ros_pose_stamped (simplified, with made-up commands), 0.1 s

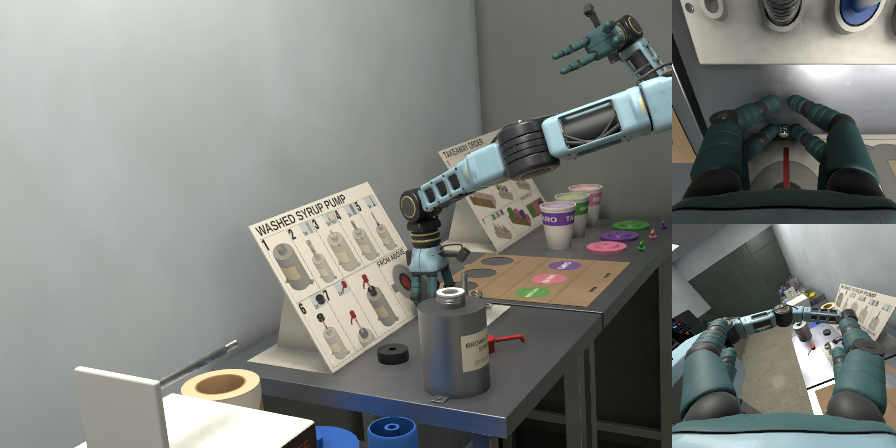R 426 -62 1306, -13 99 -7, 89 9 -44, 112, tips 19 -66 131, 19 66 131, -19 66 131, -19 -66 131. L 571 325 815, -7 -1 -100, -21 98 0, 6, tips 19 11 130, 19 -11 129, -19 -14 130, -19 14 130. Base. Camera -540 1659 1389, 70 -68 -21, -71 -70 -9
right_pose: {position: {x: 0.4258, y: -0.0620, z: 1.3059}, orientation: {x: -0.595, y: -0.428, z: -0.322, w: 0.600}}
right_gripper: {position: 0.1117}
right_thumb: {thumb_x: 0.0186, thumb_y: -0.0658, thumb_z: 0.1312}
right_index: {index_x: 0.0186, index_y: 0.0657, index_z: 0.1312}
right_middle: {middle_x: -0.0186, middle_y: 0.0657, middle_z: 0.1312}
right_ring: {ring_x: -0.0186, ring_y: -0.0657, ring_z: 0.1312}
left_pose: {position: {x: 0.5710, y: 0.3254, z: 0.8154}, orientation: {x: 0.104, y: -0.994, z: 0.003, w: 0.034}}
left_gripper: {position: 0.0063}
left_thumb: {thumb_x: 0.0186, thumb_y: 0.0113, thumb_z: 0.1296}
left_index: {index_x: 0.0186, index_y: -0.0112, index_z: 0.1292}
left_middle: {middle_x: -0.0186, middle_y: -0.0142, middle_z: 0.1300}
left_ring: {ring_x: -0.0186, ring_y: 0.0142, ring_z: 0.1300}
base: {forward: 0.0000, left: 0.0000, turn_left: 0.000}

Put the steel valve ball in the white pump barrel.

right_pose: {position: {x: 0.4259, y: -0.0618, z: 1.3060}, orientation: {x: -0.594, y: -0.428, z: -0.322, w: 0.600}}
left_pose: {position: {x: 0.5715, y: 0.3256, z: 0.8154}, orientation: {x: 0.104, y: -0.994, z: 0.002, w: 0.035}}
left_gripper: {position: 0.0029}
left_thumb: {thumb_x: 0.0186, thumb_y: 0.0101, thumb_z: 0.1294}
left_index: {index_x: 0.0186, index_y: -0.0088, index_z: 0.1284}
left_middle: {middle_x: -0.0186, middle_y: -0.0094, middle_z: 0.1283}
left_ring: {ring_x: -0.0186, ring_y: 0.0098, ring_z: 0.1290}
